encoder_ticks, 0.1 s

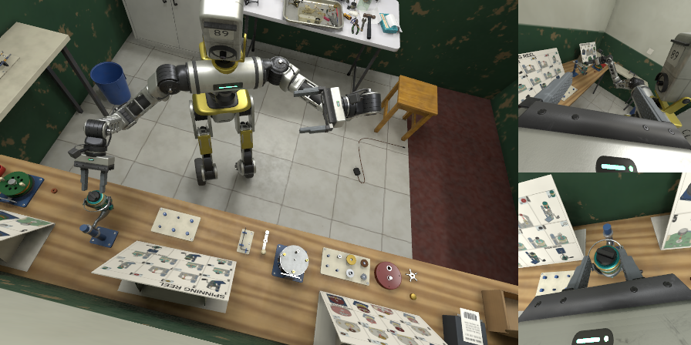R joints -3 47 42 120 -136 86 10, 414 -529 239, 75 -27 -60, -32 -95 2, 50. L joints 83 42 -26 81 -42 89 -21, 414 166 546, -11 -98 -15, -98 8 19, 110. Torso joints 361. Base. Camera 872 -132 1161, -41 19 -89, 22 97 11
2019,2578,2525,3419,497,3025,2166,50,2988,2528,1757,2967,1568,3061,1805,110,361,0,0,2048

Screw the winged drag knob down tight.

2040,2682,2508,3342,630,3085,2063,50,2988,2528,1757,2967,1568,3061,1804,110,361,0,0,2048
